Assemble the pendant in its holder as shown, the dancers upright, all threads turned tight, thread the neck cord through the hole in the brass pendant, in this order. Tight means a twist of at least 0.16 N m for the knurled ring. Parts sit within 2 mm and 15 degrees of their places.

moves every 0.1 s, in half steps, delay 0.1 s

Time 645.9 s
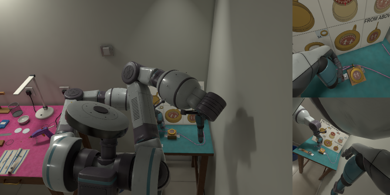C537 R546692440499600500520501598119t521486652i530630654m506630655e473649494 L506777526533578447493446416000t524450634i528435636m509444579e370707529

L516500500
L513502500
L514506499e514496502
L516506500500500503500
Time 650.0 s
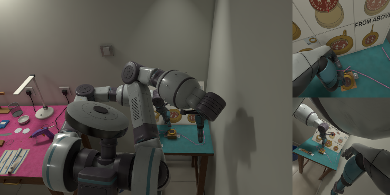C537 R545692440499600499520501598119t521486652i530630654m506630655e473649494 L516775527524582448506445417003t524459633i527425635m509446592e388702531

L520498496506484524500
L521498497505484525500
L521502497503484527500
L521504500502484525500
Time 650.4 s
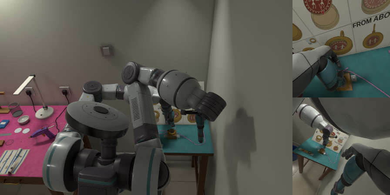C537 R546692440499600500520501598119t521486652i530630654m506630655e473649494 L520775527516587452523450417003t524459633i527425635m509446592e401697529

L521508500499482526500
L521510500499484526500e577490482
L515512497500488518500
L510512498501492511500
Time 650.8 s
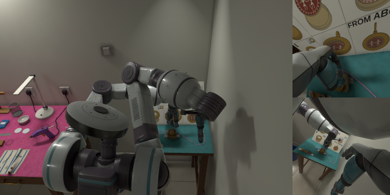C537 R546692440499600499520501598119t521486652i530630654m506630655e473649494 L524777527506588453541455421003t524459633i527425635m509446592e416695527

L503512500500496506500
L498514499
L498514499
L498510499
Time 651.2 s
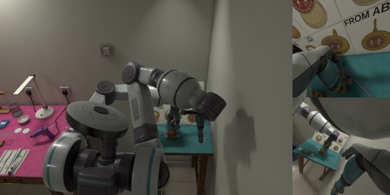C537 R546692440499600500520501598119t521486652i530630654m506630655e473649494 L524780527504588454544457422003t524459633i527425635m509446592e421695525

hold
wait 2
Lt500496500i500503500
L500502500t500494500i500505500
hold
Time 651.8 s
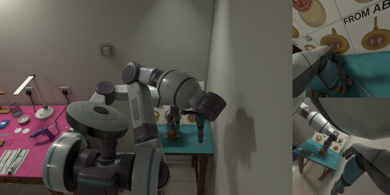C537 R546692440499600500520501598119t521486652i530630654m506630655e473649494 L524780526504589454544457421003t524459633i527425635m509446592e420696525

Lt500496500i501505500
Lt500497500i501505500
Lt500497500i501505500
L503498500t500501500i500501500
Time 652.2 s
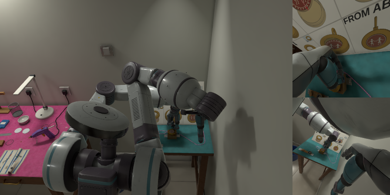C537 R546692440499600500520501598119t521486652i530630654m506630655e473649494 L524781526504589454544457421000t524452634i528432635m509446592e420696525

L506498500500502500500t500496498i500504498m500500499
L510498498501504498500t501492495i501508495m500501496
L515498497503506497500t501489494i502510494e507508498
L521496497502510494500m500500496e506520500
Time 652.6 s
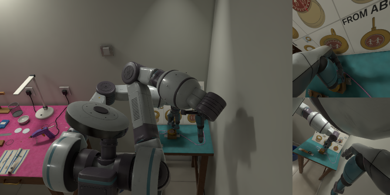C537 R546692440499600500520501598119t521486652i530630654m506630655e473649494 L525780526504589454543457421000t524451633i528434635m509446591e421696525

L524496497505514494500i502509495m500500496e502534501
L525496495507518492500m500500496e500544503
L528494492511522491500m500500496e502532501
L532494493513526490500m500500496e507518498
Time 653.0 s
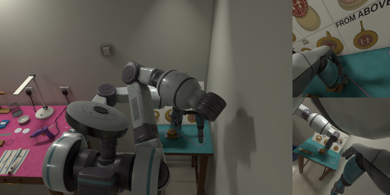C537 R546692440499600500520501598119t521486652i530630654m506630655e473649494 L529780526503590456534458416000t525451633i528434635m509446586e422702525

L540498490518526492500m500500496e515522495
L549506489519526493500m500500496e529540491
L556510490521524494500m500499497e535548488
L556516490522520496500e543532484
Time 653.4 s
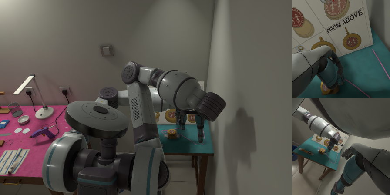C537 R545692440499600500520501598119t521486652i530630654m506630655e473649494 L537779524501594466516466407000t525451633i528434635m509446581e425707524

L549516489521516497500m500499499e537522484
L538518490518512497500e530524486
L525520492515508497500e519530490
L517520496513504498500e511524494
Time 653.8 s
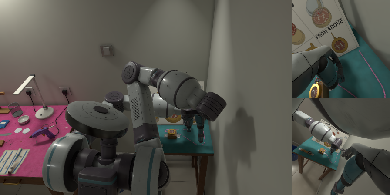C537 R546692440499600500520501598119t521486652i530630654m506630655e473649494 L547782523500598479503479402000t525451633i528434635m509445579e433713521

L510516498511502499500
hold
L501502498
hold
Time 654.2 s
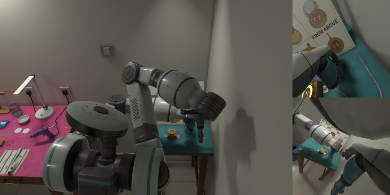C537 R546692440499600499520501598119t521486652i530630654m506630655e473649494 L549785523500599486501486401000t525451633i528434635m509445579e435717520

hold
hold
Lt501493496i501506496m500500501
Lt500505499i499494499m500501506
Lt500517499i497480500m500502510
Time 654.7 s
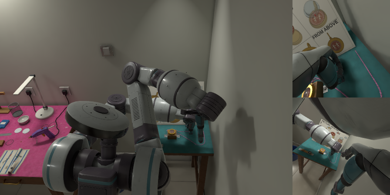C537 R546692440499600500520501598119t521486652i530630654m506630655e473649494 L549785523500599486501486401000t525451633i528434635m509445579e435717520

Lt499523501i496476501m500500508
Lt499517502m500499508
Lt500510502i499492500
Lt500504500
